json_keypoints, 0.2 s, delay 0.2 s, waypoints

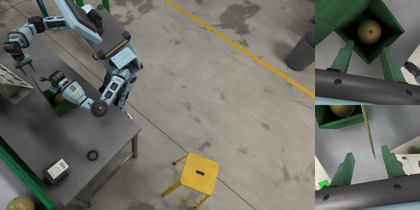R 544 -164 296, -1 25 -97, 100 -2 -2, 48. L 466 61 290, 16 -34 -93, -81 -58 7, 48. Base. Camera 527 1042 1647, -35 -31 -88, -78 62 9
{"right": {"points": [545.6, -194.7, 412.3, 510.2, -163.8, 296.7, 578.6, -165.2, 295.6]}, "left": {"points": [446.5, 101.6, 400.6, 438.2, 40.8, 292.0, 493.8, 80.3, 287.2]}, "base": [0.0, 0.0, 0.000]}

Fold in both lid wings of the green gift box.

{"right": {"points": [549.4, -193.3, 413.0, 514.8, -162.6, 297.1, 583.2, -163.7, 296.6]}, "left": {"points": [457.8, 199.2, 407.2, 445.8, 118.7, 312.6, 508.2, 146.0, 306.2]}, "base": [-0.7, 0.2, 0.000]}
